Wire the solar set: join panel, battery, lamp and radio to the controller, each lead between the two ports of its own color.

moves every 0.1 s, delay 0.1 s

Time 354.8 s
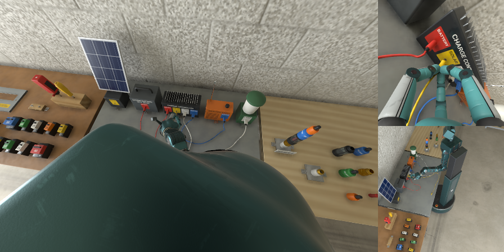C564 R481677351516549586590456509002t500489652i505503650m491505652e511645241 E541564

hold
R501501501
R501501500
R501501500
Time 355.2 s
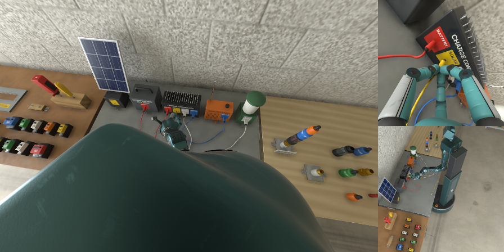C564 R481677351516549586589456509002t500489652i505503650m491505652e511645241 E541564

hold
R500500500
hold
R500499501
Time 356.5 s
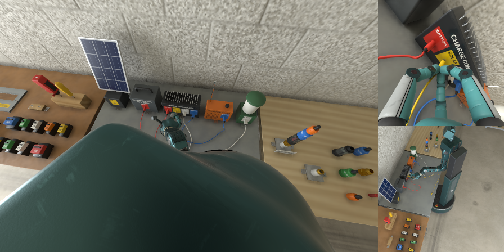C564 R481677352516549586590456509001t500490652i505503650m491505652e511645242 E541564

Rt500507497i494496497m509495495
Rt500509496i493496496m510494494
Rt500509495i492495495m512493493
Rt500509495
hold
R501500503
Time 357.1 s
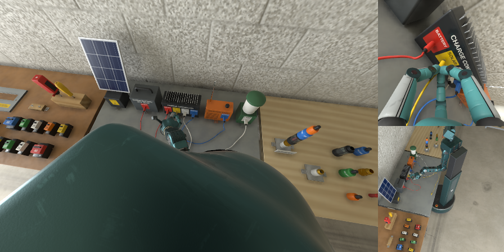C564 R481676352516549586590456509000t500490652i504502650m491505652e510645242 E541564

hold
R500500504501500500500
R500500505
hold
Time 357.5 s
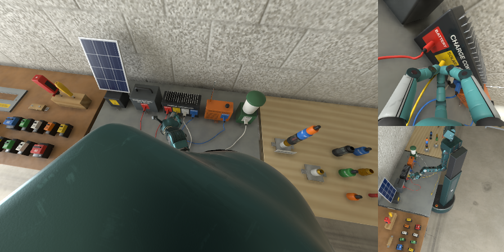C564 R481677352516549586590456508000t500490652i504502650m491505652e510645243 E541564

R500500504
hold
hold
R500500505
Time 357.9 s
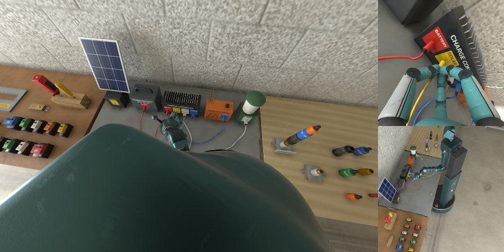C564 R481677353516549586590456508000t500490652i504502650m491505652e510645243 E541564

R500499507
R501499509
R501499510
R501499510
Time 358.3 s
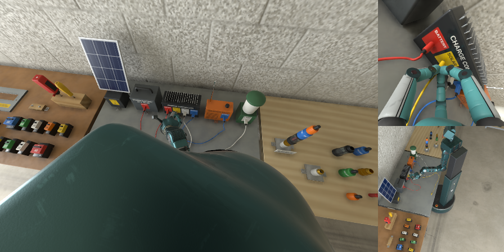C564 R481677354516549586590456509000t500491651i504502650m491505652e510645244 E541564

R501500510
R502499510
R502499512t500506498i497498498m507496496
R502499513t500505499i498499499m506496497
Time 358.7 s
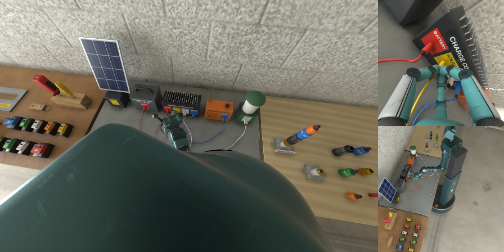C564 R482677355515550585590456509000t500491651i504502650m491505652e510645246 E541564

R503499514
hold
hold
R502500510
R501500505
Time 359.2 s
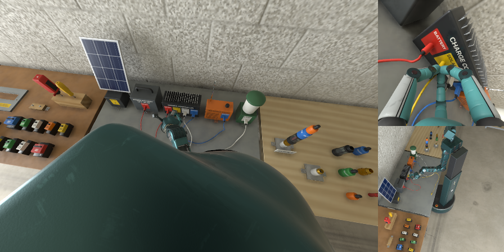C564 R482677356515550585590457509001t500491652i505503650m490506652e510645246 E541564

R501500502
R500500499
R500500499i496498498
R500500499t500506497m508495496
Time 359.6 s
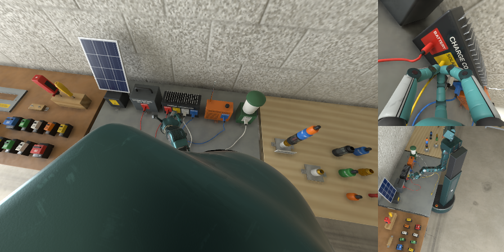C564 R481676353516549586590456508001t500490653i505503650m491505652e510645243 E541564

Rm507496496
Rt500504498i499499499m504497497
Ri499499500m504498498
Rt500503498i499500500m503498498
Rt500503499m503498499
Rt500502499i499500500
hold
Rt500499499i503502500m500500499
Rt500494500i508505501m495503500
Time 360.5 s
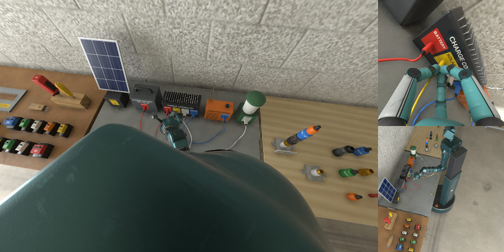C564 R481676353516548586590456508002t500489652i506503651m491505652e510645243 E541564

Rt500490500i512507501m492505500
Rt500491500m492505500
R500500501t500495500m495503500
hold
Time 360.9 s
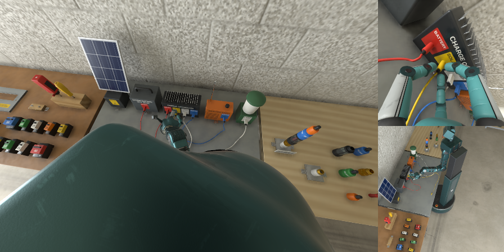C564 R481677353516548586590456508023t500479652i517510652m483510652e510645243 E541564

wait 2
R500499499
hold
R500499499
R500499499
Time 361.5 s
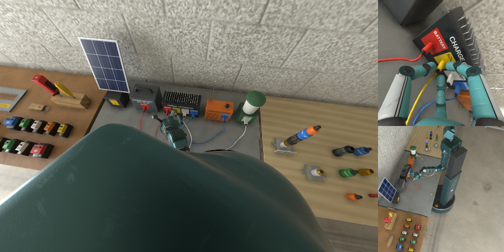C564 R481676353516548586590456508025t500479652i518510652m482510652e510645243 E541564

R500498498
R500498496t500497500i503502500m497501500
R500497493498500500500t500492500i507504500m493504500
R500495489496500501500t500492500i507504500m492504500
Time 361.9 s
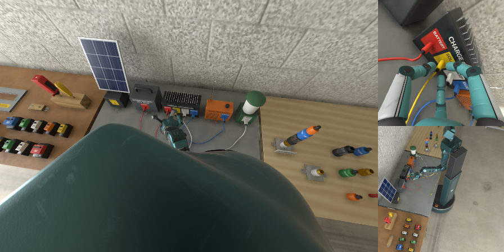C564 R481676352516549586590456508028t500477652i519511652m481511652e511645242 E541564

R500492486495500501500i505503500
R501490483494500501500
R502488483494500501500t500499500
R503488485494500501500
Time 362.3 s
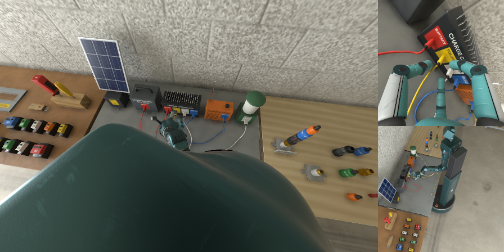C564 R481672346515555582590458512042t500471652i525515652m474515652e511645239 E541564

R504489488494500500500
R503491491495500500500
R502495495
hold
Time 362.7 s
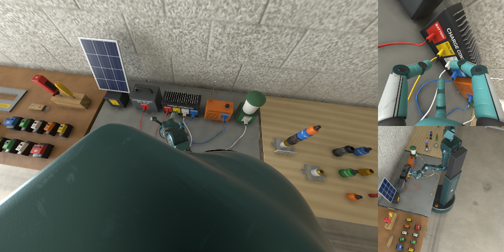C564 R483668341514561578590460515043t500470653i526515652m474515652e512645239 E541564

hold
hold
R493498498501495501500t500505500i496498500m504498500
R485497496502489501500
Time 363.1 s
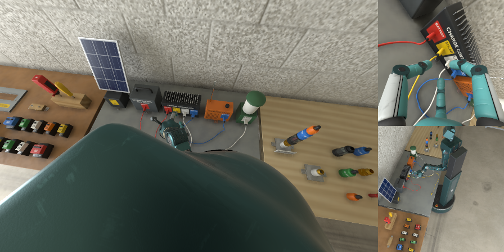C564 R481668340510561579590460519039t500473653i524514652m476514652e512645239 E541564

R478497492502482502500t500505500i496498500m504498500
R473498488502478502500t500504500i496498500m504498500
R469498483503474502500t500503499i496498499m504498499
R466499480503472502500t500501500i499499500m501499500
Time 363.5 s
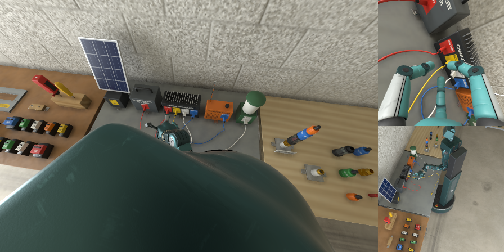C564 R470667336487558580582461541030t500477652i520512652m480512652e512645236 E541564

R466500476503470503500t500502499i497498499m502499499
R467501472503470503500t500506498i493496497m507496497
R468502468504470503500t500501500i499499500m501499500
R469503465504470503500t500498501i503501501m498501501
